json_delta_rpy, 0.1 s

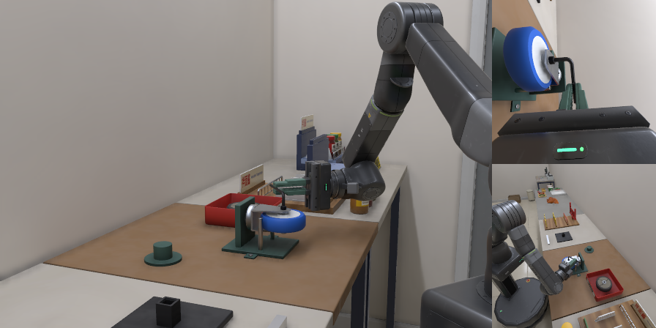R 605 127 129, 19 98 0, 0 0 100, 6. Base. Camera -367 689 375, 88 -43 -17, -44 -90 -1

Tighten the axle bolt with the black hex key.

{"arm": {"grip": 0.14}}
